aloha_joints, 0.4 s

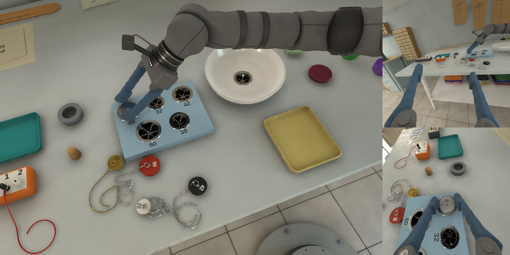R joints 49 33 -42 74 -132 62 -35, 756 -199 42, 58 46 -67, 62 -78 0, 43. L joints -27 53 17 120 135 -30 94, 489 322 147, 77 -64 -7, -61 -70 -35, 124. Camera 472 110 572, 18 -47 -86, -96 -28 -4
[-0.475, 0.923, 0.290, 2.094, 2.358, -0.531, 1.637, 1.00, 0.862, 0.575, -0.737, 1.292, -2.300, 1.089, -0.615, 0.35]

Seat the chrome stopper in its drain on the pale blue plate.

[-0.475, 0.923, 0.290, 2.094, 2.358, -0.531, 1.637, 1.00, 0.863, 0.573, -0.738, 1.287, -2.299, 1.088, -0.619, 0.47]
